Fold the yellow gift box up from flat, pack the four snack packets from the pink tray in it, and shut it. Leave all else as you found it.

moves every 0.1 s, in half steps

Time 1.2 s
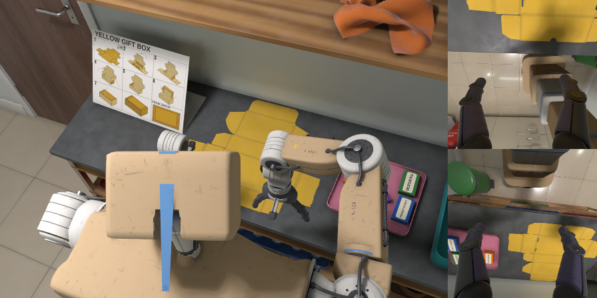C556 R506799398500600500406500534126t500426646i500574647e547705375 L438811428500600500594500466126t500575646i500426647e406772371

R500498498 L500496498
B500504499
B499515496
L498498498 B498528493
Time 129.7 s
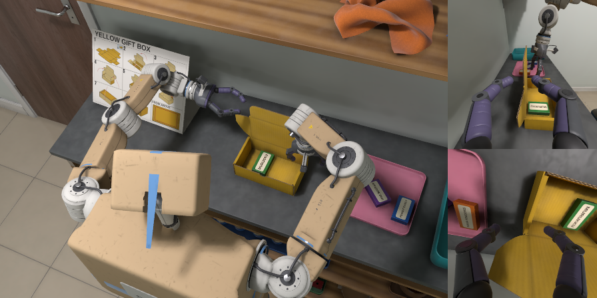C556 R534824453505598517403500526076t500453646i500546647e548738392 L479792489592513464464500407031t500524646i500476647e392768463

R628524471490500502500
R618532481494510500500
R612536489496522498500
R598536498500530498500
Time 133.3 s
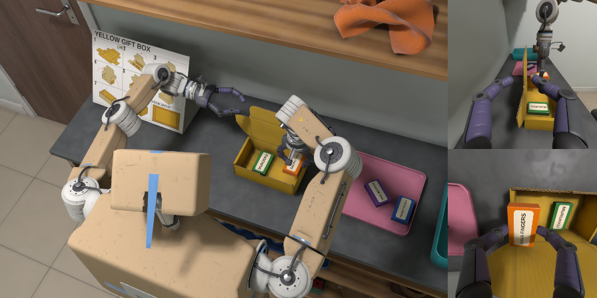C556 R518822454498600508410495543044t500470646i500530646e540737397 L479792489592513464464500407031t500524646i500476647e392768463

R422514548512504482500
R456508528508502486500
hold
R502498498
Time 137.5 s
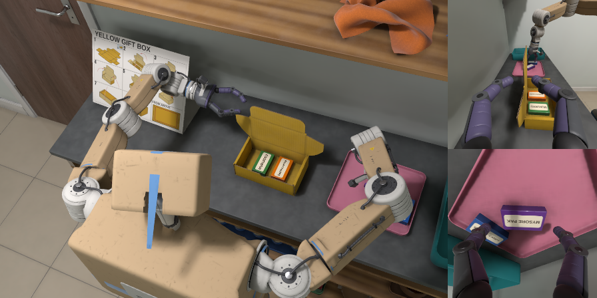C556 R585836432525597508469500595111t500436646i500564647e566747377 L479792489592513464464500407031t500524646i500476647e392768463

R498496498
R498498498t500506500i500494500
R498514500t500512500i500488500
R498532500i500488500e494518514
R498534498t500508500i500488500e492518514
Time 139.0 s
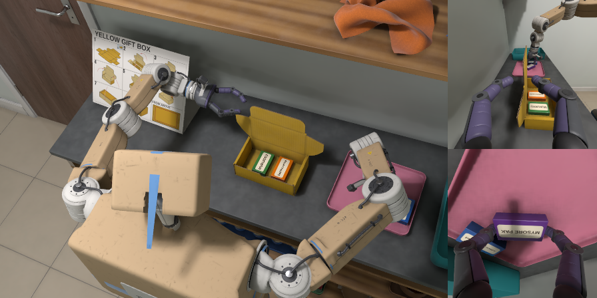C556 R585844432525597508469500595079t500449646i500544647e566751378 L479792489592513464464500407031t500524646i500476647e392768463

Rt500512500
R496496498
R494496500
hold
hold
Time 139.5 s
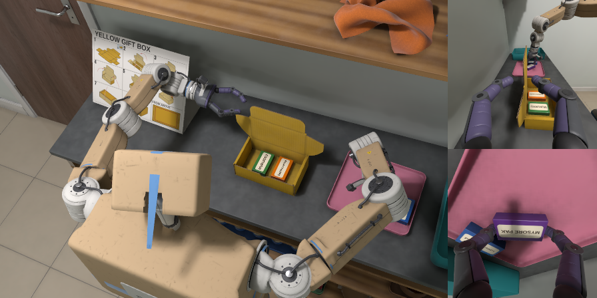C556 R585844432525597508469500595079t500449646i500544647e566751379 L479792489592513464464500407031t500524646i500476647e392768463

hold
R498472496
R494446498500498502500
R470434504498488506500
R442438512496478510500
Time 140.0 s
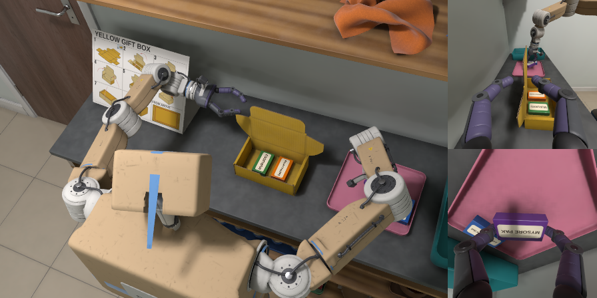C556 R583835433523597508466500594079t500449646i500544647e566746377 L480792489592513464464500407031t500524646i500476647e392768463

R414448520496468512500
R396464524496460512500
R388472529496456512500e468480532
R388474529496458510500e462478536
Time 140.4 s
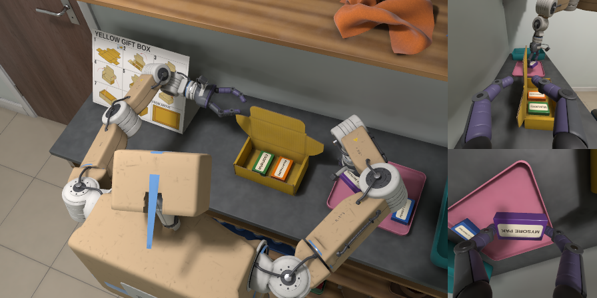C556 R563827438512599511442498581079t500449646i500544647e562741380 L479792489592513464464500407031t500524646i500476647e392768463

R390474531498458508500t500513500
R390476533500460506500
R392480539502462504500
R392482543504466504500
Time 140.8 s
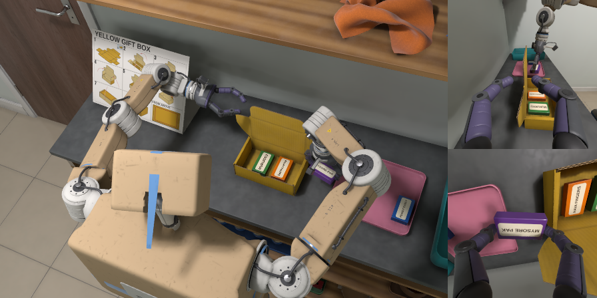C556 R540823446505599513421496561079t500449646i500544647e553737388 L479792489592513464464500407031t500524646i500476647e392768463

R396488544506472502500
R396494548508478500500e430500546
R398500552508484498500e418504548
R408506552508490494500
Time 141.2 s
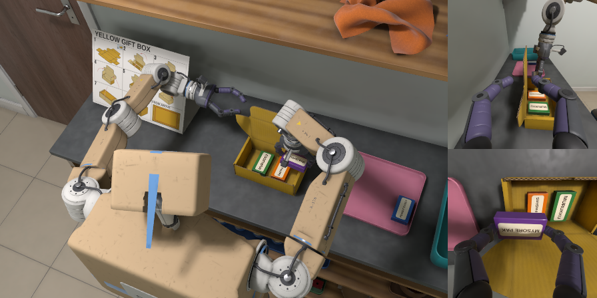C556 R518822457503598517412494547079t500449646i500544647e539737398 L479792489592513464464500407031t500524646i500476647e392768463

R414510550510494488500
R428512544510496482500
R456506526
R486500506504500496500
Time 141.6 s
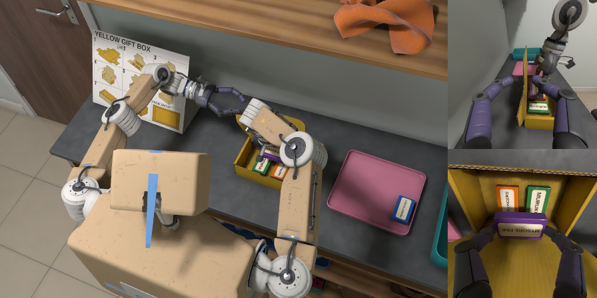C556 R503824466511597522410500544079t500449646i500544647e520740405 L479792490592513464464500407031t500524646i500476647e393768463

hold
hold
hold
hold
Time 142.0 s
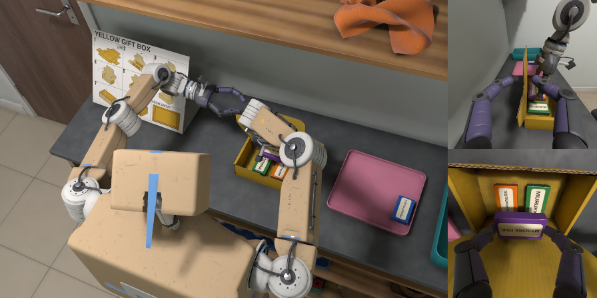C556 R504824466511597523410500544079t500449646i500544647e521740405 L479792490592513464464500407031t500524646i500476647e393768463

hold
R504498496
hold
hold
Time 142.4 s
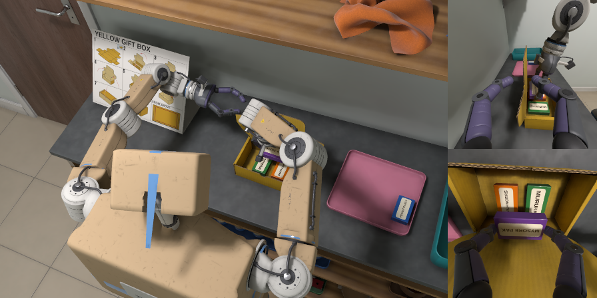C556 R504825466511597523410500544079t500449646i500544647e521740405 L479792490592513464464500407031t500524646i500476647e392768463

hold
R502522496
R504548496
R504558498
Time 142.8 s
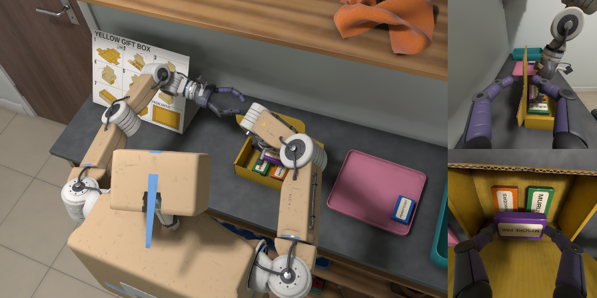C556 R504831466511597523410500544079t500449646i500544647e521743406 L479792490592513464464500407031t500524646i500476647e392768463

R504548500
R504534502
R506520504
R504510502
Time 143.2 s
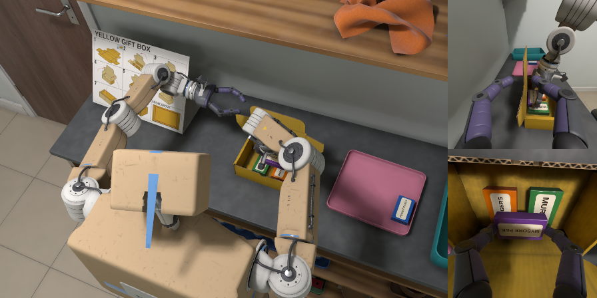C556 R505838468511597523410500544079t500449646i500544647e520749407 L479792489592513464464500407031t500524646i500476647e392768463

hold
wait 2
Rt500506500i500491499
R502496496t500500501i500500501
R500474494t500498500i500502500
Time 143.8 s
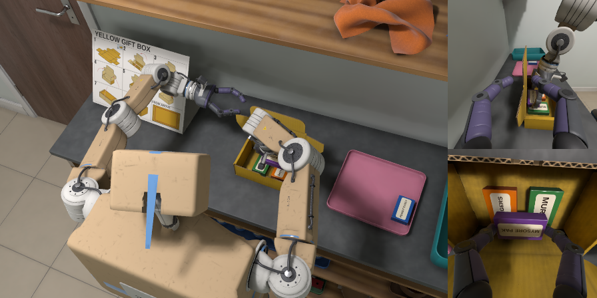C556 R505838468511597523410500544080t500448646i500545646e520749407 L479792489592513464464500407031t500524646i500476647e393768463

R504450488t500496500i500504500
R526436470494504498500t500491499i500512499e518452488
R554434452490508496500t500484499i500520499
R584452440486514498500t500491500i500516500
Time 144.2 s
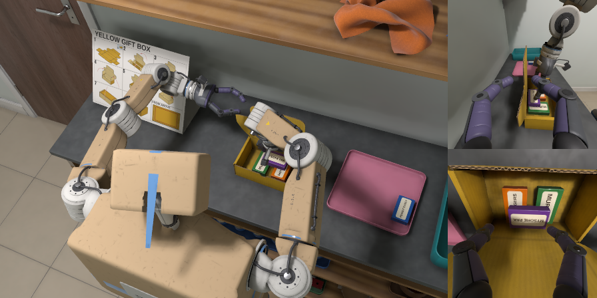C556 R508828464513597521411502545094t500441646i500552647e525740404 L479792490592513464464500407031t500524646i500476647e393768463

R604470434482520500500i500508500
R616486431482528504500t500502500e566480468
R616492431484534508500e566484464
R620498429486544510500t500501500e572496458
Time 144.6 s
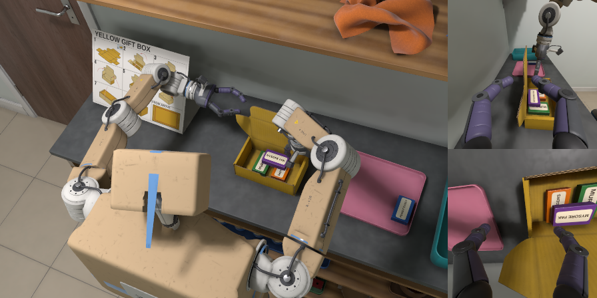C556 R533823449513599507421506561112t500435646i500564647e541735396 L479792490592513464464500407031t500524646i500476647e393768463

R618504433490550510500
R618510435494556510500
R616516437496562506500
R618520439496568504500
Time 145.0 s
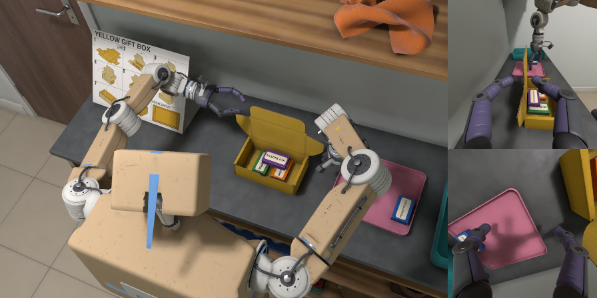C556 R557825436506600498451505587112t500435646i500564647e556738386 L479792489592513464464500407031t500524646i500476647e392768463

R618522443498572500500
R614524445500574496500
R612524447502574492500e526526478
R602524450504568490500
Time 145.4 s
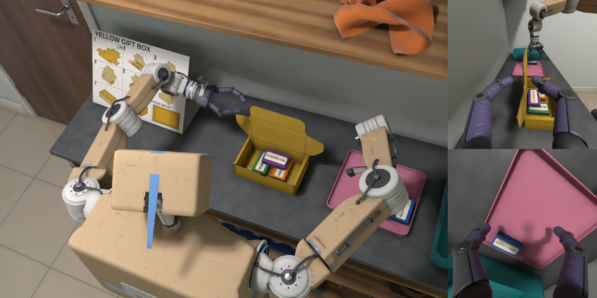C556 R581831425505600495502505600112t500435646i500564647e564744379 L479792489592514464464500407031t500524646i500476647e392768463

R594520456504562488500
R584520460504556488500
R572516466502548488500
R544508476502530490500
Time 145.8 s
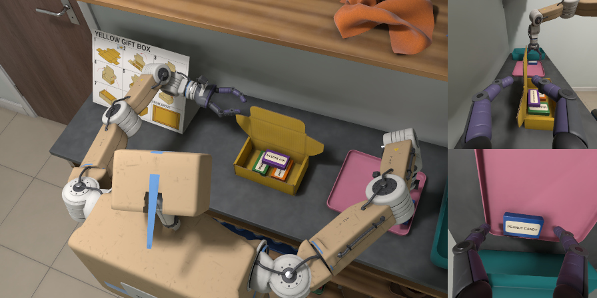C556 R600836417510599494542502591112t500435646i500564647e567750376 L480792489592514464464500407031t500524646i500476647e392768463

hold
R498496498
hold
hold
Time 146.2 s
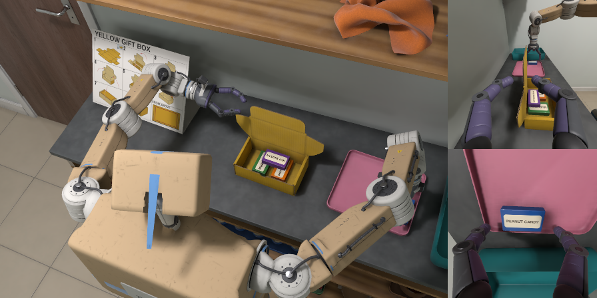C556 R603836416512599494546500589112t500435646i500564647e567750376 L480792489592513464464500407031t500524646i500476647e392768463

hold
hold
R494496496
R492496498
R492496498
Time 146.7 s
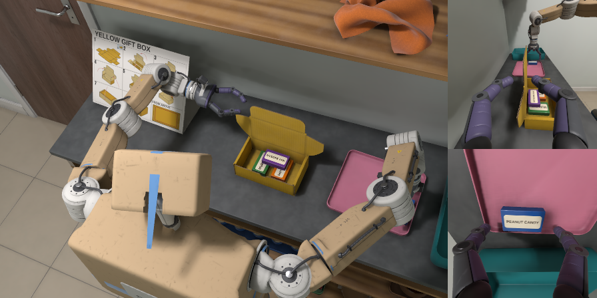C556 R602836416512599494546500589112t500435646i500564647e567750376 L480792489592513464464500407031t500524646i500476647e392768463

hold
hold
R498514498t500503500i500496500
R498532498t500512500i500488500
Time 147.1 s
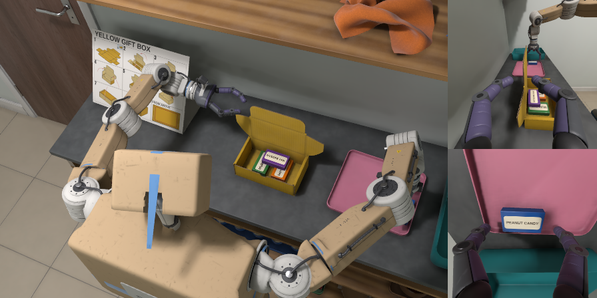C556 R602836416512599494546500589112t500435646i500564647e567751376 L480792489592513464464500407031t500524646i500476647e392768463

R498536498i500488500
R498526498t500509500i500488500
R496512498t500505500i500488500
Rt500504500i500495500
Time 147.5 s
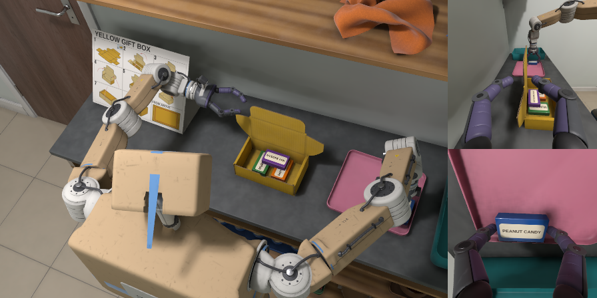C556 R602843416512599493546500589085t500448646i500549647e567755377 L480792489592514464464500407031t500524646i500476647e392768463

Rt500505500i500495500
Rt500497500i500496500
Rt500501501i500488500
R496498496t500506501i500482499
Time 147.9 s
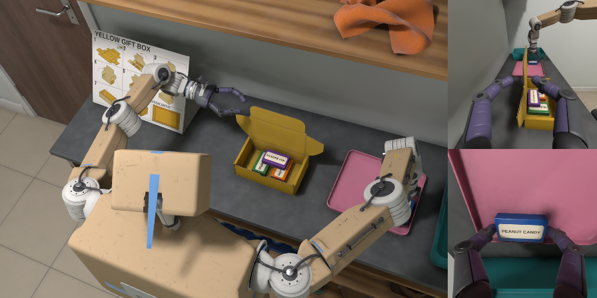C556 R602843417512599494546500589082t500447646i500546647e567755377 L480792489592513464464500407031t500524646i500476647e392768463

Rt500510501
Rt500516499i500482498
R496492496
R498468496i500482498
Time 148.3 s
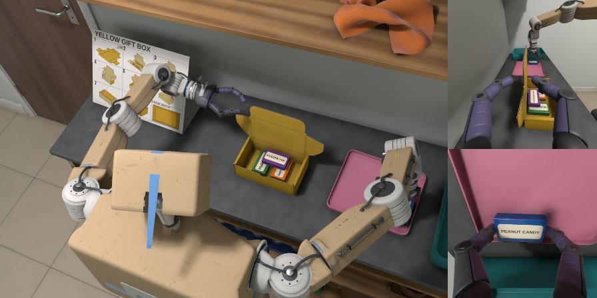C556 R602843416512599493546500589079t500449646i500544647e567755377 L480792489592513464464500407031t500524646i500476647e392768463

R492442500500498502500t500512500i500481498
R462434514504482508500
R428440530506464516500
R404458538508452518500e492468502
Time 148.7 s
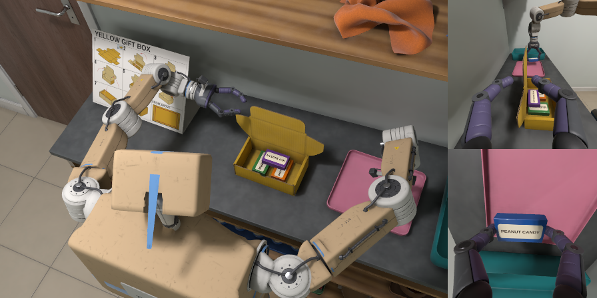C556 R593831421506600498530500595079t500449646i500544647e568747375 L480792489592513464464500407031t500524646i500476647e392768463

R390470545508446518500e488476510
R384476547506444516500e482478518
R382478545504444512500
R380476545504442508500
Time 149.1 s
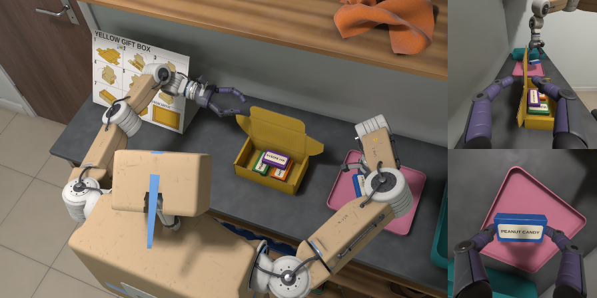C556 R572827430497600502495497600079t500449646i500544647e565742377 L480792489592514464464500407031t500524646i500476647e392768463

R382478543504444504500
R380478541506444502500
R380480539506446500500
R376482539506446498500e442482550
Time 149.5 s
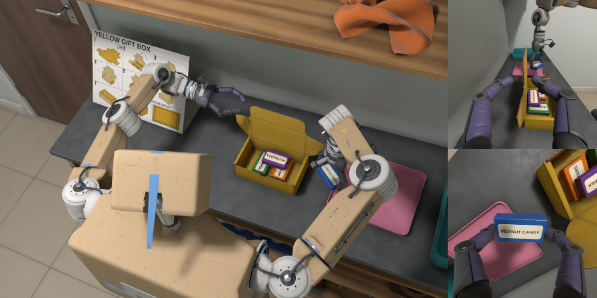C556 R544823440495600504451494587079t500449646i500544647e558739384 L479792489592513464464500407031t500524646i500476647e392768463

R378486539506448496500
R380490537506452494500
R378496537508452494500
R384502533508458492500
